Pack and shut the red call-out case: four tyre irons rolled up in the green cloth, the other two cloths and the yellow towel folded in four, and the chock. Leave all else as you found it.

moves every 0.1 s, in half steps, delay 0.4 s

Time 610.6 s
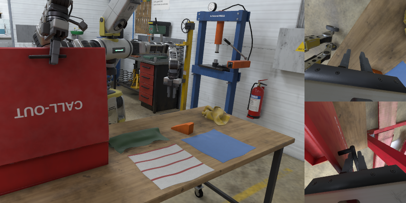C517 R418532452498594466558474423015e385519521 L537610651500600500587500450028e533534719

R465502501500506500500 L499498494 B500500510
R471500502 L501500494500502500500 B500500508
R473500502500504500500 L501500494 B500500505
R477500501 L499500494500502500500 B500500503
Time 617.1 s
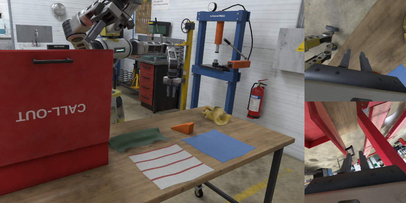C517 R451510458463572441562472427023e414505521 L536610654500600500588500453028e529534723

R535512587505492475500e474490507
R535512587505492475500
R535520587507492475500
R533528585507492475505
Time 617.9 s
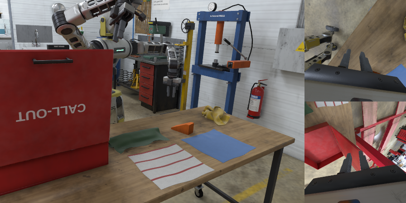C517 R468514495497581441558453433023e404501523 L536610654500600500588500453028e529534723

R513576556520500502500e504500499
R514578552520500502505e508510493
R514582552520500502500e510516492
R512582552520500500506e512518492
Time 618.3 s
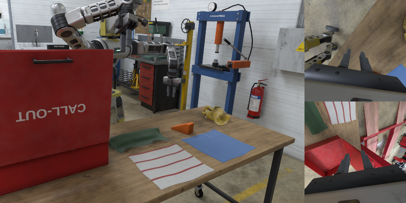C517 R473526511504586450556456430040e404502522 L536610654500600500588500453028e529534723

R512580550520500500500
R510580549518500502506
R512580550518500502500
R512580552518500502506
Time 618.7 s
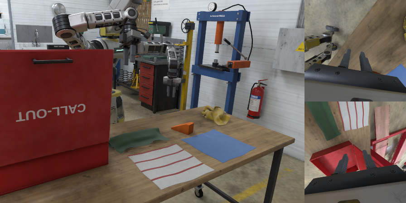C517 R476543522503593463557468424051e407505521 L536610654500600500588500453028e529534723

R512578552520500500500
R512578550520498500506e524516495
R512578550518498502500e529514496
R512578550518500502504e533516497
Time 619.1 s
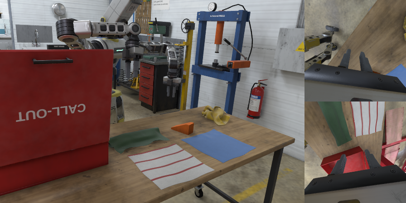C517 R478561533502597476557479420063e411509519 L536610654500600500588500453028e529534723

R511572545516500499500
R508560539515500499500
R506544530510500500500
R504528519506500501500
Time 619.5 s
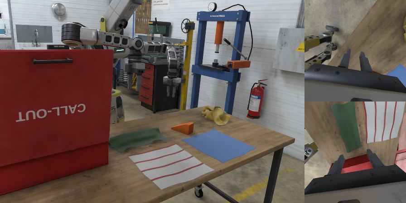C517 R481578544500599489557491419073e418512518 L536610654500600500588500453028e529534723

R502512509504500501500
R502502502502500498503
hold
hold
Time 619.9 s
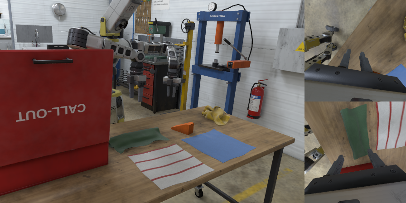C517 R482590552500600499557499418073e422516518 L536610654500600500588500453028e529534723

hold
hold
R498502500
R500506500e502504500 Le500504502
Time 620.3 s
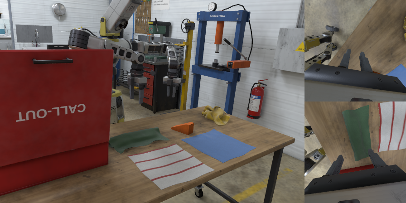C517 R483591553500600500557500418076e422516517 L536610654500600500588500453028e529534723

R500514500e502512500 L500498500e497508503
R500520500e502520500 Le497512503
R500524500e500526500 Le497516503
R500528500e500530502 Le497520505
R500534500e500534502 Le497524505
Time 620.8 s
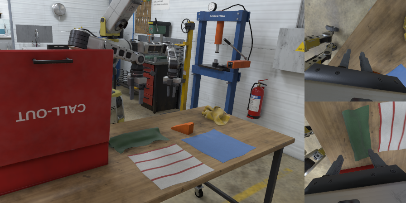C517 R482592553500600500557500418076e422517517 L536610654500600500588500453028e529535723

R500538500e500538500 Le497526505
R500538500e502538500 Le497526505
R500540500e502540500 Le497526503
R500542500e502540500 Le497526503
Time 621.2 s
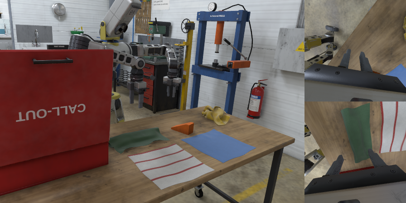C517 R482599553500600500557500418076e422524518 L536610654500600500588500453028e528539724

R500540500e500540500 Le497526503
R500538500e500538500 Le498526502
R500534500e500536500 Le498524502
R500530500e500534500 Le498522502
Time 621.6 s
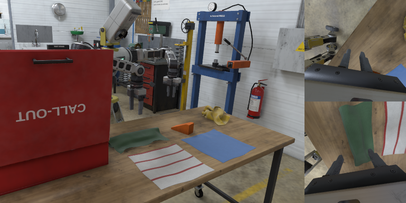C517 R482606553500600500557500418076e422530517 L536610654500600500588500453028e528543725

R500524500e500528502 L500502500e498520500
R500518500e500520502 Le500516500
R500512500e500512500
Re500506500
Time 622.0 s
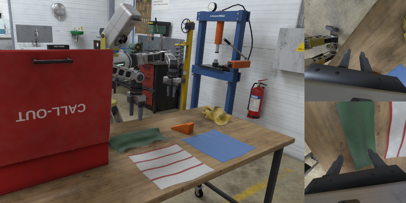C517 R483615553500600500557500418076e422541517 L536610654500600500588500453028e527550726

L500502500
hold
hold
R500512500
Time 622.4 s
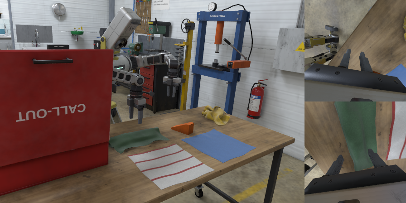C517 R482618553500600500557500418076e422544518 L536610654500600500588500453028e527553726

R500524500500500500507
R500542502
R502556502500500500512
R502558502
R500552502
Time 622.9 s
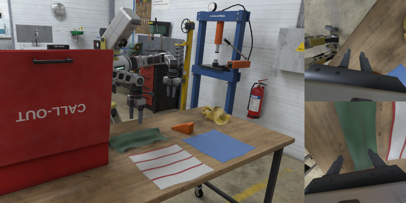C517 R482619553500600500557500418076e422544517 L536610654500600500588500453028e527553726

R500542502500500500500
R500536502
R500532500
R500530500e506524499
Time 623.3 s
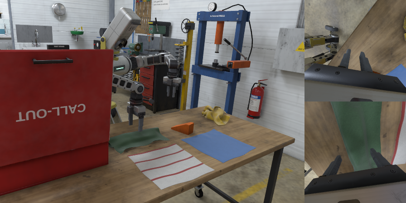C517 R483631553500600500557500418088e427549517 L536610654500600500588500453028e527553726

R500526500e504526499
R500522500500500500487
R500512502
R497504503500500500485
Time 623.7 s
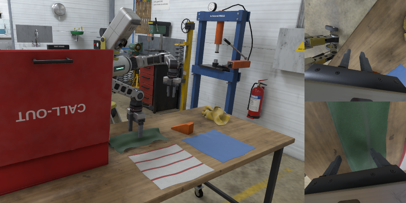C517 R483638553500600500557500418088e428552517 L536610654500600500588500453028e527553726

hold
R495502503500500500490
R495502505502500502490
R497504503502500502497
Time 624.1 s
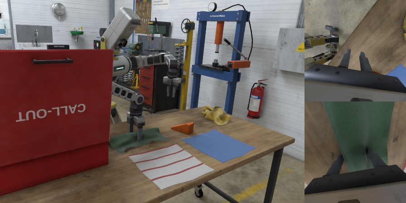C517 R483642553500600500557500418075e429556517 L536610654500600500588500453028e527553726

R497504503
hold
hold
R498502502502500500490
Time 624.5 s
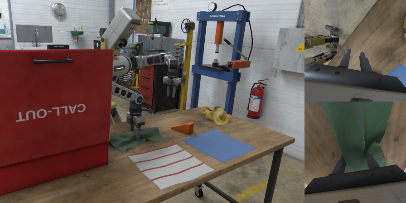C517 R482642554500600499557499418053e429556517 L536610654500600500588500453028e527553726

R498502502502500500490
R498502502502500500490
hold
hold
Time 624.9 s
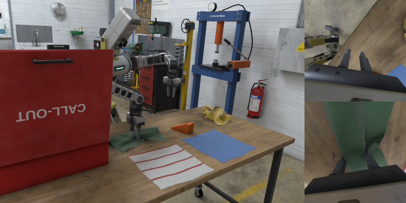C517 R482642554500600499557499418051e429556517 L536610654500600500588500453028e527553726

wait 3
R498492502
R497482503
R500466502500500500500
R502454500
R502446500
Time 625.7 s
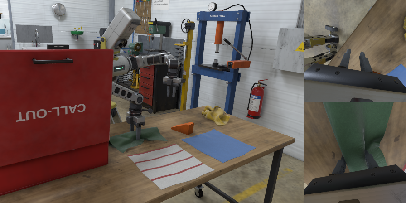C517 R482642554501600500557499418051e429556517 L536610654500600500588500453028e527553726

R500448500
R500452500
R500456500
R502462500
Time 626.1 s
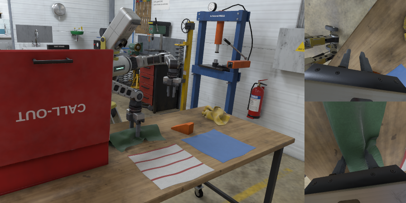C517 R482635554500600500557500418051e426553517 L536610654500600500588500453028e527553726

R500470502
R500482502
R500490500
hold
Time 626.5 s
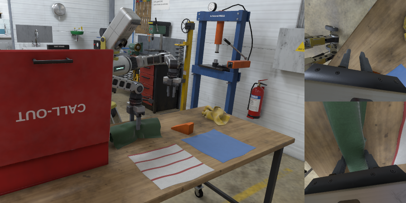C517 R482626554500600500557500418051e424550517 L536610654500600500588500453028e527553726

hold
hold
hold
hold
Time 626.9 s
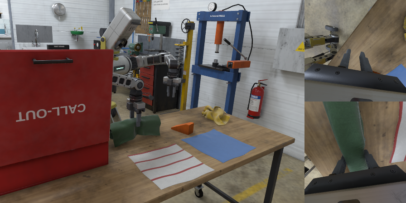C517 R482624554500600500557500418051e424549517 L536610654500600500588500453028e527553726

hold
hold
hold
hold
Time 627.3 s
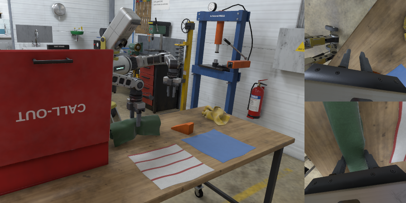C517 R482624554500600500557500418051e424549517 L536610654500600500588500453028e527553726

R496484499500502500500
R491470496500504500500e485486501
R483452494500508500500e473480500
R477438491500512500500e463480500
R474428488500514500500e457484501
R468426485500514502500e454484503
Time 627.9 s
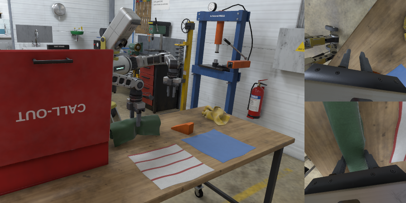C517 R482623554500600500557500418051e423549517 L536610654500600500588500453028e527553726

R461430482500516502500
R452440476500518500500
R445454470500524500500
R440468465500530500500
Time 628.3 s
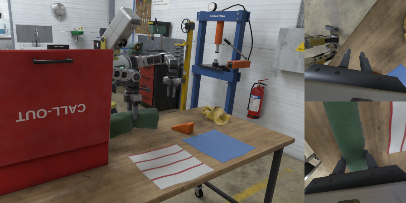C517 R477611552500600500550500413051e415545516 L536610654500600500588500453028e527553726

R437480462500532502500
R433490459500532502500
R433494459500530502500
R433496459500530500500
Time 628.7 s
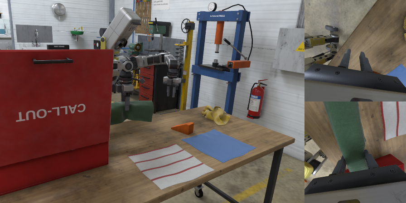C517 R466598546500600500534500406051e397548517 L536610654500600500588500453028e527553726

R433496459500528502500
R433496459500528502500
R433496459500530500500
R433496459500530500500
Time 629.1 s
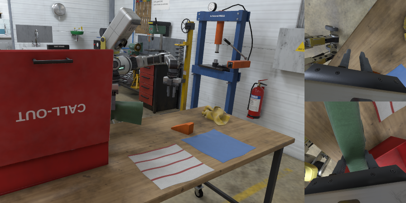C517 R453597538500600500514500401051e385557520 L536610654500600500588500453028e527553726

R433494459500530502500e453528537
R433494457500530502500e453510539
R433494459500528502500e448502542
R433496459500528502500e454498541
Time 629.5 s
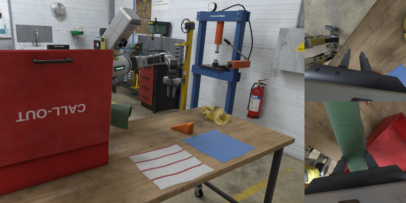C517 R438597529500600500492500400051e371569527 L536610654500600500588500453028e527553726

R435496460500530500500e459494540
R435494460500530500500e461488541
R433494459500528500500e463480541
R433494459500530500500e467472538
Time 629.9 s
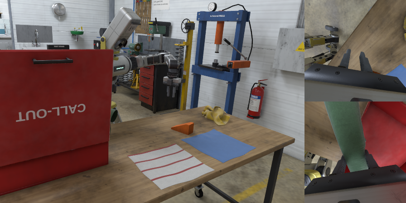C517 R422597519500600500468500405051e358573538 L536610654500600500588500453028e527553726

R433496459500530502500e473470533
R435496458498530502500e477462530
R435498458498530500500e480458528
R435502460500530500500e484456527
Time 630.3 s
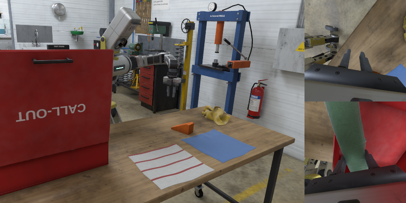C517 R407597510500600500447501415051e350569547 L536610654500600500588500453028e527552726

R437512462500530500500e489456522
R440520463500530500500e495460515
R446524466500520500500e498476508
R451528469
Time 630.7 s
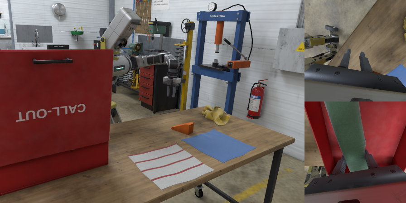C517 R393597500500600500429500429051e346560553 L536610654500600500588500453028e527552726

R457536472498502502500
R461542473
R464544476
R466546478
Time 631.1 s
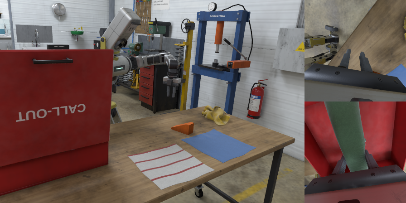C517 R380603492500600501418501443051e345555555 L536610654500600500588500453028e527553726

R470548479
R472546480e504520489
R479534485
R486522491
